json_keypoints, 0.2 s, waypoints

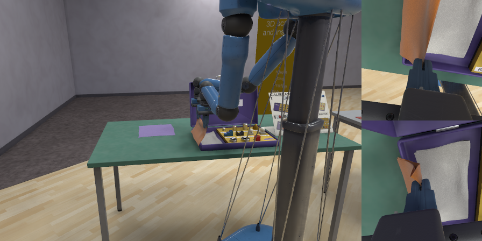R 586 -44 136, 0 0 -100, -50 -87 1, 2. L 418 52 136, 0 0 -100, -51 -86 0, 2. Base. Camera -619 1030 594, 76 -58 -29, -61 -79 -1
{"right": {"points": [586.5, -44.0, 255.6, 591.5, -34.9, 135.6, 580.5, -54.0, 135.7]}, "left": {"points": [418.0, 51.8, 256.4, 412.7, 42.7, 136.3, 423.8, 61.8, 136.4]}, "base": [0.0, 0.0, 0.000]}

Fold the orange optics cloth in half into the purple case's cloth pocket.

{"right": {"points": [586.7, -43.4, 255.5, 591.5, -34.7, 135.4, 580.9, -53.1, 135.6]}, "left": {"points": [418.4, 52.2, 256.3, 413.1, 43.2, 136.2, 424.1, 62.0, 136.3]}, "base": [0.1, 0.2, 0.000]}
